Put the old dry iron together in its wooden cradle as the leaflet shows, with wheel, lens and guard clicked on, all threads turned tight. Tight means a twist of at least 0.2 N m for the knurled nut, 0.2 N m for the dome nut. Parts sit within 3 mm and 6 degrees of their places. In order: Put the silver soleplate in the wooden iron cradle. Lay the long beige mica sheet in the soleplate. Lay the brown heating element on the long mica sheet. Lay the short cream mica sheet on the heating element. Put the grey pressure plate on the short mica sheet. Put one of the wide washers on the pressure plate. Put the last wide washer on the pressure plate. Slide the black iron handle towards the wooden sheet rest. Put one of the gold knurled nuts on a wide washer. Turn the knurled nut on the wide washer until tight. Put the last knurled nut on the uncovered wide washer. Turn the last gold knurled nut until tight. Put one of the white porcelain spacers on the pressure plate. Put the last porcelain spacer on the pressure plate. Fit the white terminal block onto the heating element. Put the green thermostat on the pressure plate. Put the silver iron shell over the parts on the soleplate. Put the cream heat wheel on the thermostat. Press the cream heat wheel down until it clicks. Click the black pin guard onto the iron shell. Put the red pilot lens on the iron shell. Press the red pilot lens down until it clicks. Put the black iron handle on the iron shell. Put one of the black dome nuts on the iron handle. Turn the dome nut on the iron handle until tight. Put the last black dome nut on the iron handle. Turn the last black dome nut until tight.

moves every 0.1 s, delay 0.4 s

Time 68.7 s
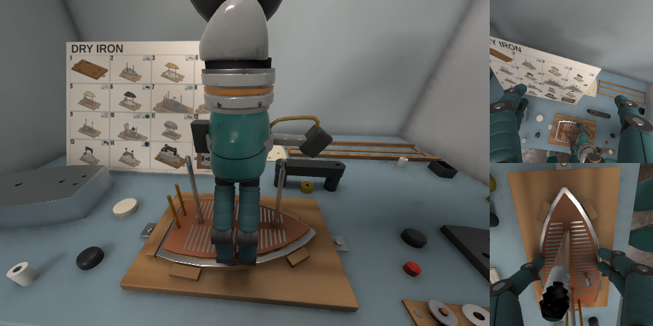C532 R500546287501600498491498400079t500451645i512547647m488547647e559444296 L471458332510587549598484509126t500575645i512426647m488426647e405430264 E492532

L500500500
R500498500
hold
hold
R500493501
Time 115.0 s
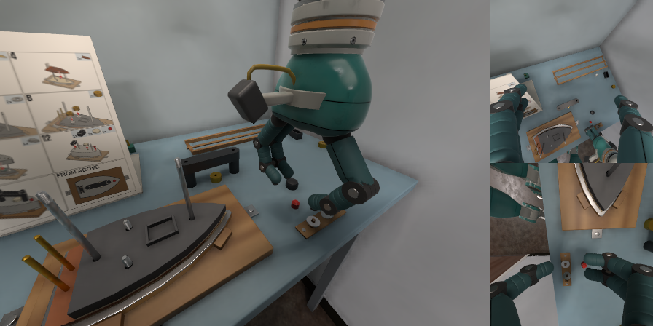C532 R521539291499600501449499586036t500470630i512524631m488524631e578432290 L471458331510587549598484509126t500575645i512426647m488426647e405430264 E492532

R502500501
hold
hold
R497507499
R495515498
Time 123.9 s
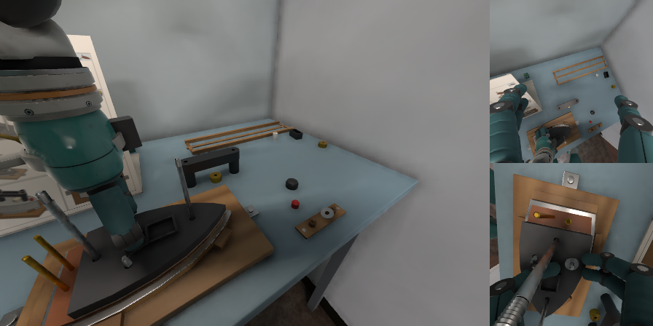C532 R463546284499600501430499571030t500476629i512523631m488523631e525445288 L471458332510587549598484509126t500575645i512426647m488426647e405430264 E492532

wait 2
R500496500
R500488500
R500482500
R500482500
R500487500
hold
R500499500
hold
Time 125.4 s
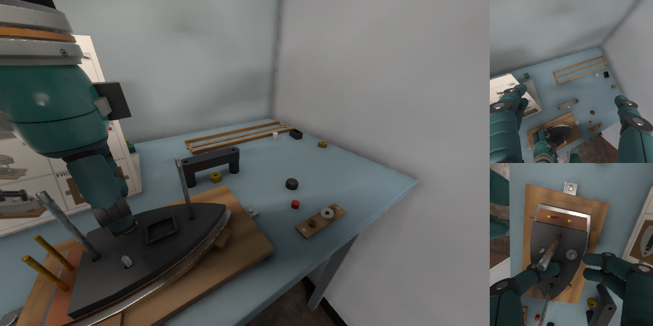C532 R463538284499600501430499571030t500476629i512523631m488523631e527441288 L471458332510587549598484509126t500575645i512426647m488426647e405430264 E492532

R504456501
R511462502500501500500
R522478505500502499500
R532495507500503499500
R542510509500504499500e530493505
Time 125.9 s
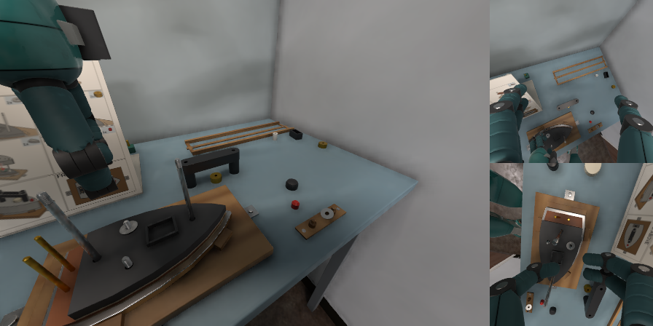C532 R464522284499600501430498571030t500476629i512523631m488523631e532431286 L471458331510587549598484509126t500575645i512426647m488426647e405430264 E492532

R547520509501505498500
R549523509501505498500
R549523510501505498500
R550524510501506498500e532503504
R550524510501506498500e531503503
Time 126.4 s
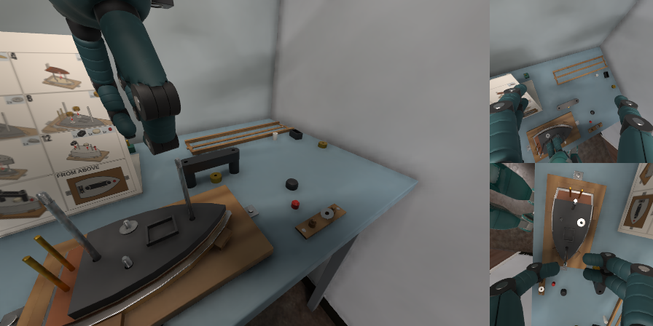C532 R483520288501600502434499575030t500476629i512523631m488523631e547425287 L471458332510587549598484509126t500575645i512426647m488426647e405430264 E492532

R549523510500506498500e531505502
R549524510500506498500e531508502
R549522511501505498500e532507500
R548524509501504498500e531510500
R542520508501504499500e531512499
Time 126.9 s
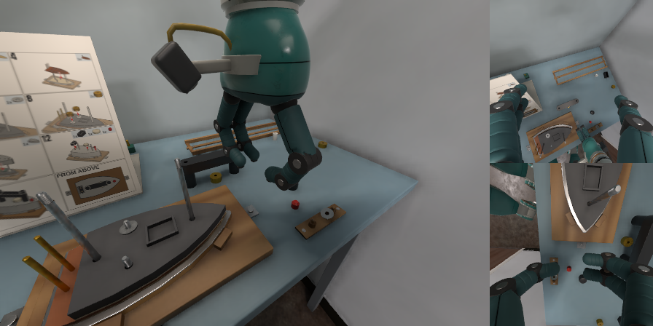C532 R511533293504600503443500582030t500476629i512523631m488523631e565428290 L471459332510587549598484509126t500575645i512426647m488426647e405430264 E492532

R534515507501503499500e532516499
R525512504500502499500e524514499
R515507503500501499500e513507499
R506502502
hold
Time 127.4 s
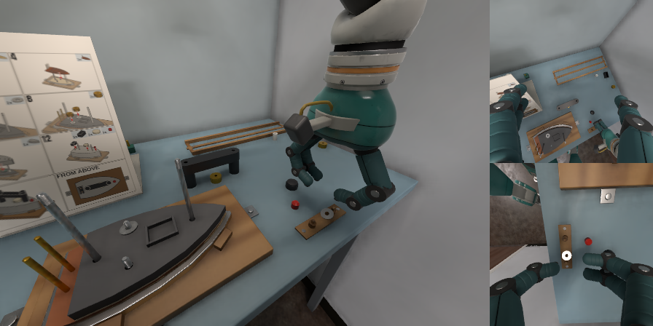C532 R534545298507600504450500586030t500476629i512523631m488523631e583434289 L471458332510587549598484509126t500575645i512426647m488426647e405430264 E492532

hold
hold
R496507498
R493514497
R493519497
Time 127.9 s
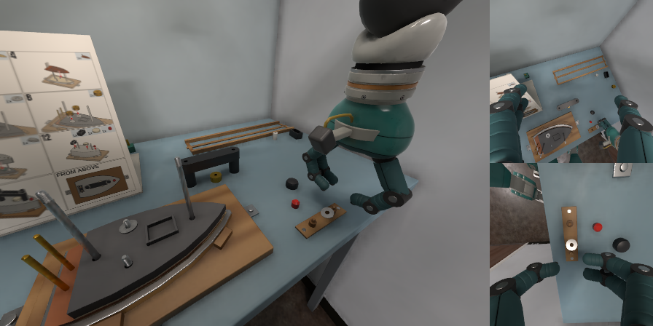C532 R538546299508600504450500587030t500476629i512523631m488523631e587436289 L471458331510587549598484509126t500575645i512426647m488426647e405430264 E492532

R494521497
R497517498
R499510499
R500505500
hold
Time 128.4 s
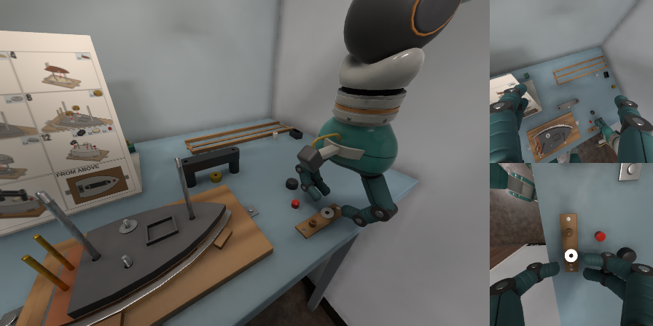C532 R536554298508600504451500587030t500476629i512523631m488523631e582441293 L471458332510587549598484509126t500575645i512426647m488426647e405430264 E492532

hold
hold
hold
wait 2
R500501500
hold
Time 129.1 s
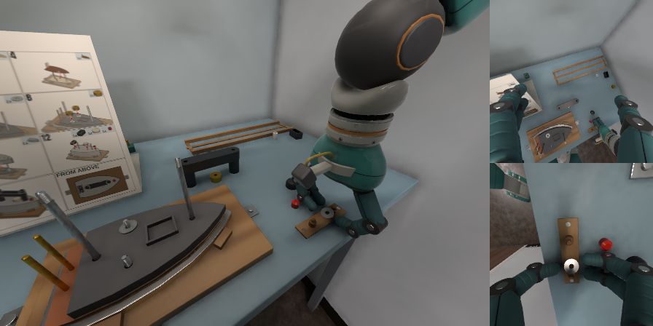C532 R535557297508600504451500587030t500476629i512523631m488523631e581444294 L471458332510587549598484509126t500575645i512426647m488426647e405430264 E492532

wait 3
R500501500
hold
R500501500
R500501500
R500502500
hold
hold
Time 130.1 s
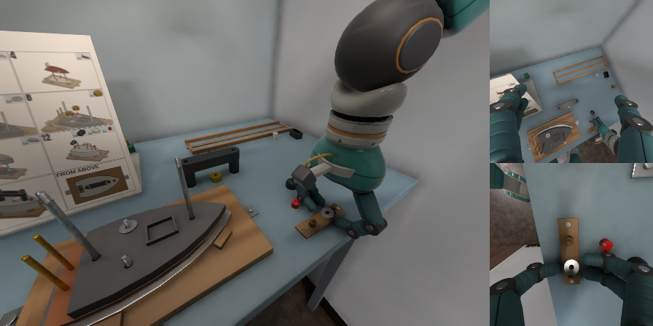C532 R535557297508600504451500587030t500476629i512523631m488523631e581444294 L471458332510587549598484509126t500575645i512426647m488426647e405430264 E492532

R501499500i500501501
R501497499
hold
hold
hold
Rt500504500i500496500m500496500
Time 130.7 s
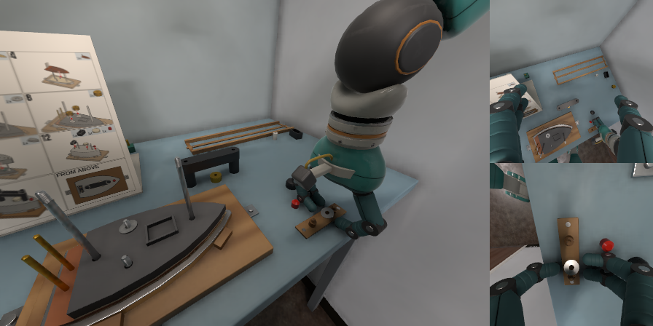C532 R536557297507600504451500587030t500476629i512523631m488523631e581444294 L471458332510587549598484509126t500575645i512426647m488426647e405430264 E492532

Rt500505500i500495500m500495500
Ri500495500m500495500
R500499500t500503500i500495500m500495500
Rt500502500i500495500m500495500
Rt500502500i500495500m500495500
Rt500503500i500500499m500495500
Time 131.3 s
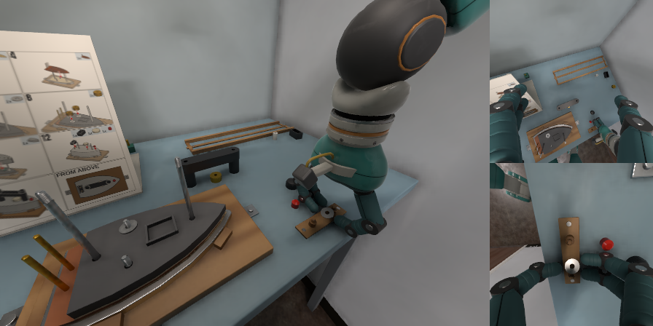C532 R536557297508600504451500587022t500480629i512519631m488519631e581444294 L471458332510587549598484509126t500575645i512426647m488426647e405430264 E492532

Rt500504500i500500499m500495500
Rt500504500m500495500
Rt500504500m500499500
Rt500504500
Rt500504500m500500499
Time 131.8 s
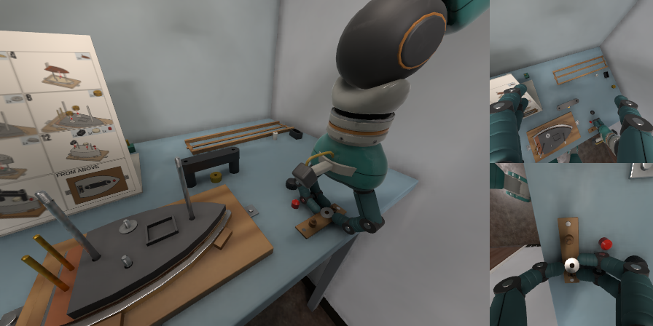C532 R535557297508600504451500587014t500484630i512517631m488512631e581444293 L471458332510587549598484509126t500575645i512426647m488426647e405430264 E492532

Rt500504500
Rt500500499i500499500m500498499
Rt500501498i500497499m500496498
Ri500496499m500495498
Rt500502498
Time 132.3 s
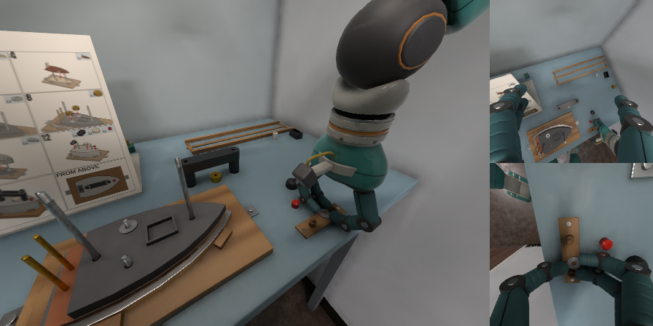C532 R536557297508600504450500587009t500488630i512517631m488513631e581444293 L471458332510587549598484509126t500575645i512426647m488426647e405430264 E492532

Ri500497499m500497499
Rt500502499i500498499
hold
hold
Rt500501499
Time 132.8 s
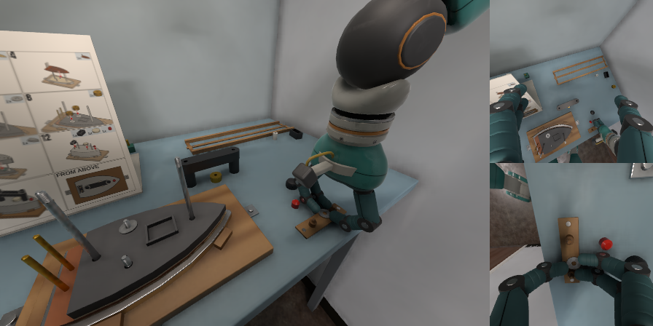C532 R535557297507600504451500587009t500488629i512517631m488512631e581444293 L471458332510587549598484509126t500575645i512426647m488426647e405430264 E492532

R500498500t500502499
R500497500i500497499
R500495500
R500494500t500501499i500498499
R500494500m500498499
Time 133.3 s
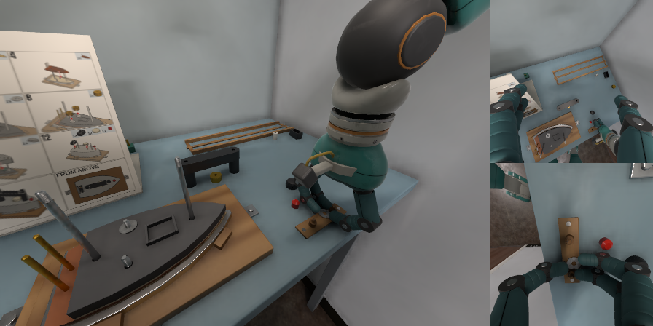C532 R535556297508600504450500587009t500488629i512517631m488512631e581443293 L471458332510587549598484509126t500575645i512426647m488426647e405430264 E492532

R500496500t500502499
hold
hold
hold
R500496500
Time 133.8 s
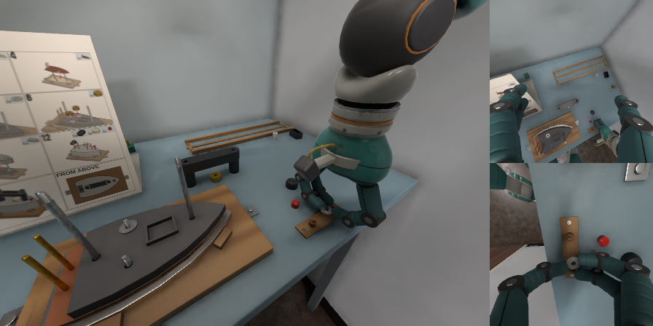C532 R536554297508600504451500587009t500487629i512516631m488511631e582442293 L471458332510587549598484509126t500575645i512426647m488426647e405430264 E492532

R499490499
R494484497500502500500
R486479495500504500500
R474476491500508500500
R465476486499512501500e474485500
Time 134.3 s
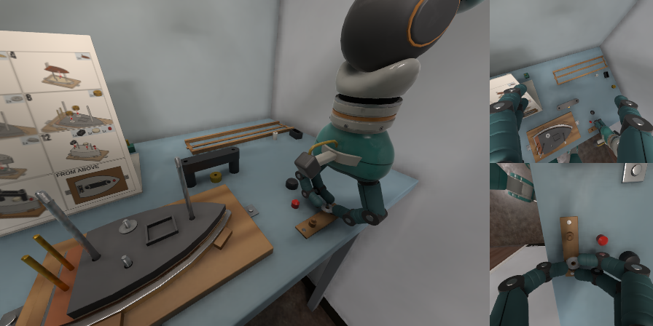C532 R535552297507600504450500587009t500487630i512516631m488511631e583440292 L471458332510587549598484509126t500575645i512426647m488426647e405430264 E492532

R460477484499514501500
R460477484500515501500
R460477484500516501500
R460478485500516502500e470487496
R460479485499516502500e469487494
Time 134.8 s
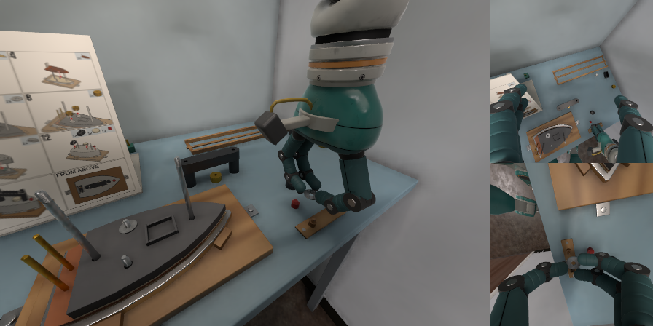C532 R521539291507600503466500594009t500487630i512516631m488511631e573433291 L471458332510587549598484509126t500575645i512426647m488426647e405430264 E492532

R460478484499516501500
R460478484500516501500
R461479484500516502500
R461479484500515502500
R461482485501513501500e469490487
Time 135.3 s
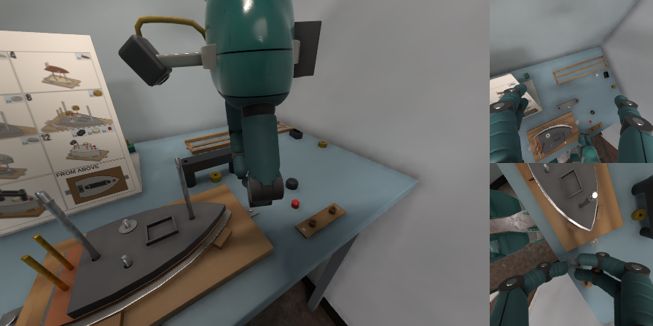C532 R499527283505600500496500600009t500487630i512516631m488511631e556426289 L471458331510587549598484509126t500575645i512426647m488426647e405430264 E492532

R466493487501511501500e469496489
R473506489500508501500e473504494
R484525493e477513500
R493539498500502500500
R497541499
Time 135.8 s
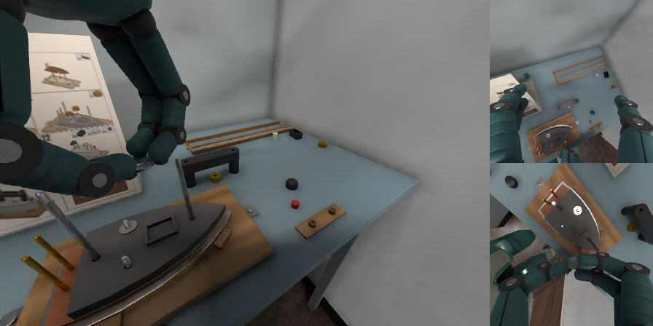C532 R478518274503600501522499597009t500487630i512516631m488511631e539422283 L471458331510587549598484509126t500575645i512426647m488426647e405430264 E492532

R499538499500500501500
R500527500
R501516500
R501507500
R500502500
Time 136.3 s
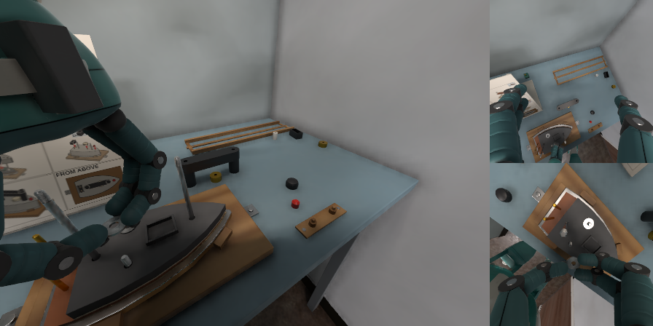C532 R473536272503600500527499596009t500487630i512516631m488511631e528432285 L471458332510587549598484509126t500575645i512426647m488426647e405430264 E492532

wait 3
R499501500
R497503500500500499500
R496504500500500498500
R496504499
R496504499500500499500
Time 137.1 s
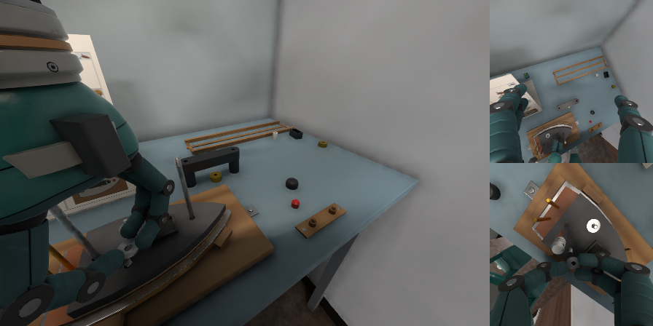C532 R473540272503600500527499596009t500487630i512516631m488511631e527434285 L471458332510587549598484509126t500575645i512426647m488426647e405430264 E492532

R496504499500500499500
R497503500
R499503500
R500503500
R500503500
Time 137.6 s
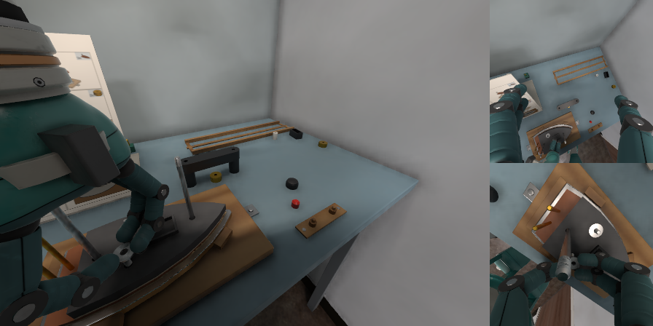C532 R471542272505600500527499596009t500487630i512516631m488511631e524437285 L471458332510587549598484509126t500575645i512426647m488426647e405430264 E492532

R500502500
R500502500
R501503500
R500503500
R500503500
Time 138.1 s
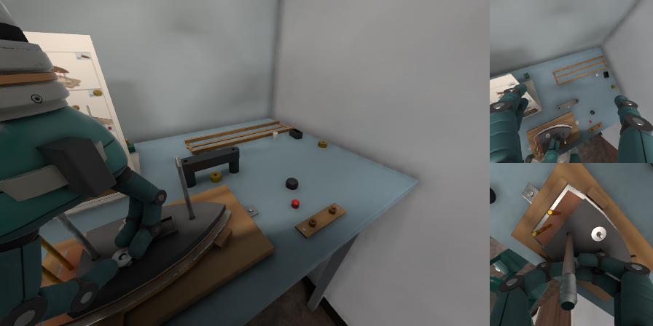C532 R470544272505600500527499596009t500487630i512516631m488511631e523438285 L471458332510587549598484509126t500575645i512426647m488426647e405430264 E492532

R500502500
hold
hold
Rt500501499m500499500
Rt500500501i500499500m500499500
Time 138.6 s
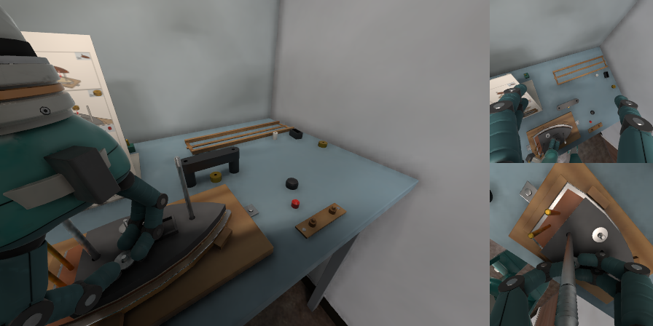C532 R470545272505600500527499596009t500487630i512516631m488511631e523439285 L471458332510587549598484509126t500575645i512426647m488426647e405430264 E492532

Rt500498500i500502500m500502500
Rt500497500i500503500m500503500
Rt500494500i500506500m500507500
Rt500490500i500508500m500511500
Ri500504500
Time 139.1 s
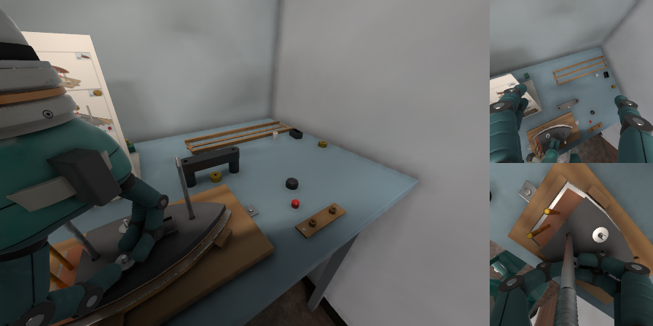C532 R470545272505600500527499596010t500487630i512516631m488511631e523439285 L471458332510587549598484509126t500575645i512426647m488426647e405430264 E492532

hold
hold
hold
hold
hold
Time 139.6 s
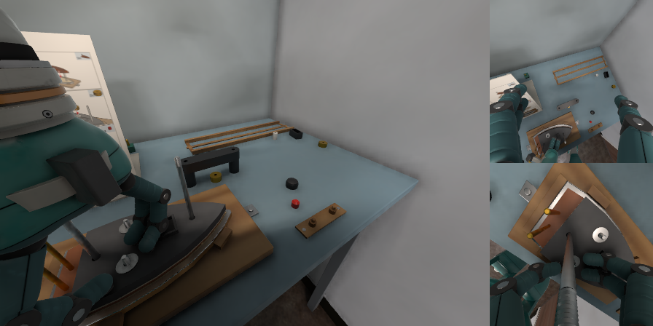C532 R470545272505600500527499596029t500476630i512523631m488522631e523439285 L471458332510587549598484509126t500575645i512426647m488426647e405430264 E492532

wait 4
R500496500
R500488500
R500483500e504487497
R500482500
R500487500
R500494500
hold
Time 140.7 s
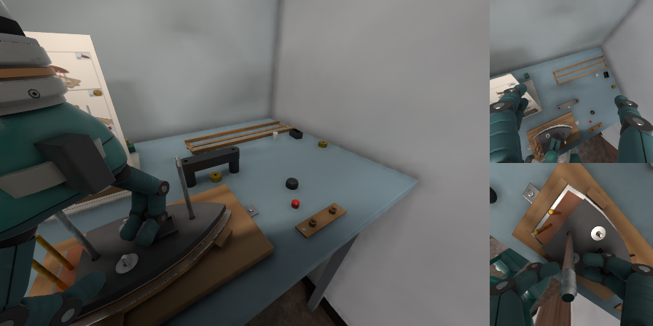C532 R470541272505600500527499596030t500476630i512523631m488523631e524436284 L471458332510587549598484509126t500575645i512426647m488426647e405430264 E492532

hold
Rt500498502i500502502m500502502
Rt500488510i500512510m500512510
Rt500470517i500531517m500531517
Rt500460514i500539514m500539514
Rt500463506i500534507m500534506
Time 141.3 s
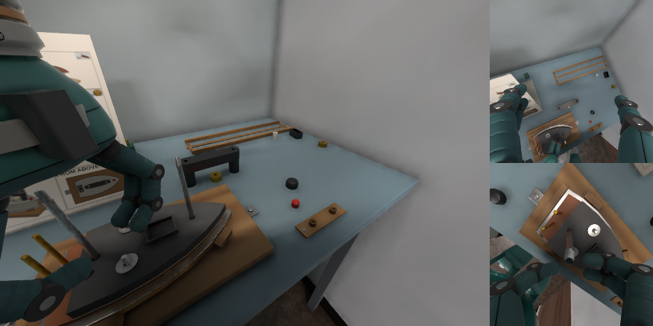C532 R470537272505600500527499596031t500475630i512523631m488523631e525434284 L471458332510587549598484509126t500575645i512426647m488426647e405430264 E492532

Rt500476499
Ri500512498m500512498
hold
Ri500504499
R500496500t500509500i500492500m500492500
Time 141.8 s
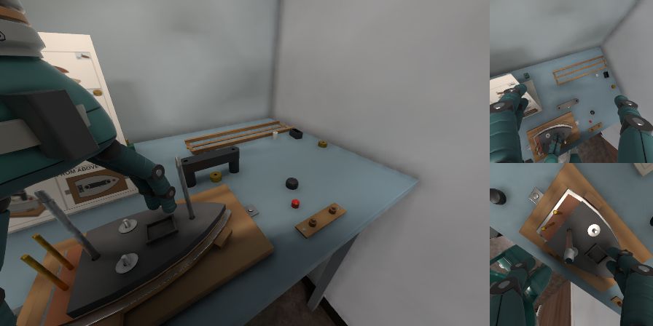C532 R470538272505600500527499596122t500429647i512568648m488567648e525434284 L471458332510587549598484509126t500575645i512426647m488426647e405430264 E492532

R500489501t500513500i500488500m500488500
R500476501i500489500m500489500
R499462500t500509499i500490499m500490499
R500456502t500506500i500489500m500489500
R502459506t500506500i500489500m500489500e515480495
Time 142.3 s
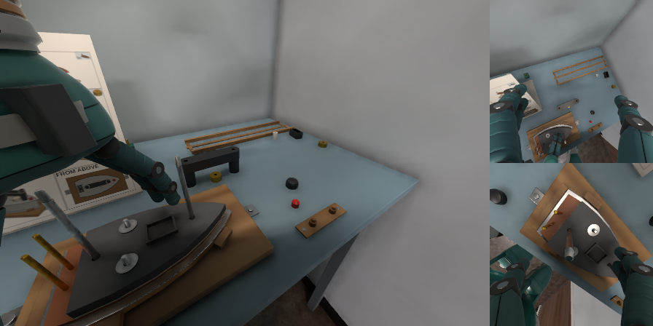C532 R470535272505600500527499596115t500433646i512566647m488566647e526433284 L471458332510587549598484509126t500575645i512426647m488426647e405430264 E492532

R504474515t500506500i500488500m500488500e515488499
R507493526t500507500i500489500m500489500
R511512536t500508500i500489500m500488500
R512525543t500508500i500488500m500488500
R512528543500505500500t500509500i500488500m500488500
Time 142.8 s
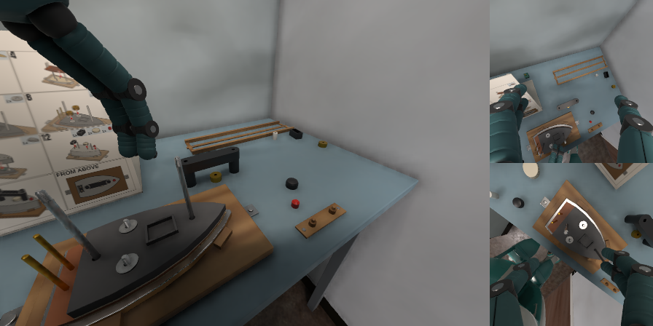C532 R471516275505600500527498596088t500444646i512550647m488549647e534423282 L471458331510587549598484509126t500575645i512426647m488426647e405430264 E492532

R511525537501515500500t500509500i500488500m500488500
R509520529501523501500t500509500i500495500m500495500e503511506
R507517524501526502500t500511500i500495500m500494500e502507504
R506516523501528502500t500512500i500496500
R506515522501528501500t500501500i500498500m500498500
